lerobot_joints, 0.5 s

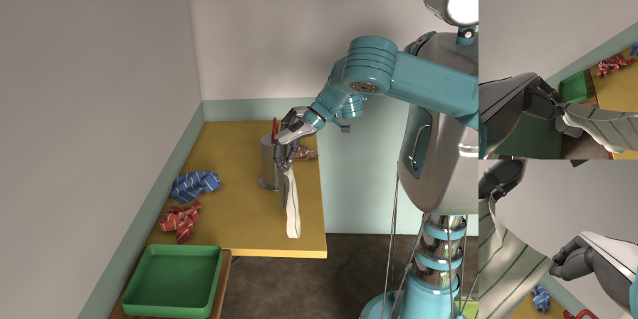R joints 47 37 -70 129 -20 -77 73, 496 -86 302, 66 9 -75, 74 11 67, 0, tips 14 39 125, 23 49 125, 4 47 125. L joints 121 15 -126 113 -117 80 -52, 495 113 304, 15 8 -99, -89 -43 -17, 0, tips 11 -41 124, 23 -45 124, 4 -50 127. Torso joints 391. Base. Camera 447 1077 865, 15 -86 -48, -99 -13 -8
{"right_j1.pos": 47.4, "right_j2.pos": 36.7, "right_j3.pos": -70.5, "right_j4.pos": 128.9, "right_j5.pos": -20.4, "right_j6.pos": -76.6, "right_j7.pos": 73.4, "right_grip.pos": 0, "right_thumb_x.pos": 14.0, "right_thumb_y.pos": 38.8, "right_thumb_z.pos": 124.5, "right_index_x.pos": 23.2, "right_index_y.pos": 49.3, "right_index_z.pos": 125.4, "right_middle_x.pos": 4.3, "right_middle_y.pos": 47.3, "right_middle_z.pos": 125.5, "left_j1.pos": 121.1, "left_j2.pos": 14.9, "left_j3.pos": -126.4, "left_j4.pos": 113.4, "left_j5.pos": -117.4, "left_j6.pos": 79.5, "left_j7.pos": -51.7, "left_grip.pos": 0, "left_thumb_x.pos": 10.8, "left_thumb_y.pos": -40.9, "left_thumb_z.pos": 124.5, "left_index_x.pos": 23.2, "left_index_y.pos": -44.7, "left_index_z.pos": 123.8, "left_middle_x.pos": 3.6, "left_middle_y.pos": -50.3, "left_middle_z.pos": 127.0, "t1.pos": 391.3, "forward.pos": 0.0, "left.pos": 0.0, "turn_left.pos": 0.0}

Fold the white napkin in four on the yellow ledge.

{"right_j1.pos": 44.3, "right_j2.pos": 36.7, "right_j3.pos": -73.3, "right_j4.pos": 123.7, "right_j5.pos": -25.4, "right_j6.pos": -72.3, "right_j7.pos": 78.0, "right_grip.pos": 0, "right_thumb_x.pos": 16.9, "right_thumb_y.pos": 56.4, "right_thumb_z.pos": 118.0, "right_index_x.pos": 19.8, "right_index_y.pos": 36.7, "right_index_z.pos": 119.7, "right_middle_x.pos": 4.7, "right_middle_y.pos": 42.0, "right_middle_z.pos": 122.7, "left_j1.pos": 115.4, "left_j2.pos": 13.3, "left_j3.pos": -128.9, "left_j4.pos": 110.7, "left_j5.pos": -121.6, "left_j6.pos": 78.2, "left_j7.pos": -49.2, "left_grip.pos": 0, "left_thumb_x.pos": 16.8, "left_thumb_y.pos": -58.9, "left_thumb_z.pos": 117.9, "left_index_x.pos": 19.9, "left_index_y.pos": -36.7, "left_index_z.pos": 120.1, "left_middle_x.pos": 4.6, "left_middle_y.pos": -41.1, "left_middle_z.pos": 122.4, "t1.pos": 425.6, "forward.pos": 0.0, "left.pos": -0.1, "turn_left.pos": 0.0}
